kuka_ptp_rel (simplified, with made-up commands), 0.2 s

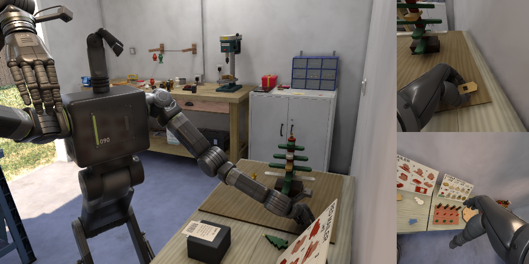R joints 123 45 -66 86 -95 111 -140, 440 -263 602, 0 0 -100, 100 0 0, 96, tips 15 -12 123, 21 106 124, 4 106 125, -13 107 122, -28 104 102. L joints 44 17 -14 40 -29 -79 142, 591 505 24, 51 35 -79, 57 -82 0, 14, tips 15 -26 125, 15 -66 126, 7 -44 74, -10 -40 66, -21 -39 60. Torso joints 356. Base. Camera 1117 -381 739, -77 55 -33, 60 80 -4

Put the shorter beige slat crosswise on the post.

R: PTP_REL {A1 0.01, A2 0.05, A3 0.02, A4 0.05, A5 0.02, A6 0.02, A7 0.01}
L: PTP_REL {A1 -0.49, A2 0.33, A3 0.28, A4 2.26, A5 0.22, A6 -1.40, A7 -1.05}
L: GRIP(0.0)
L: SET_thumb({thumb_x 1.0, thumb_y -8.8, thumb_z -1.9})
L: SET_index({index_x 1.9, index_y 8.5, index_z -2.4})
L: SET_middle({middle_x 0.0, middle_y 0.0, middle_z -3.1})
L: SET_ring({ring_x 0.0, ring_y -0.1, ring_z -3.0})
L: SET_little({little_x 0.5, little_y 0.2, little_z -2.5})
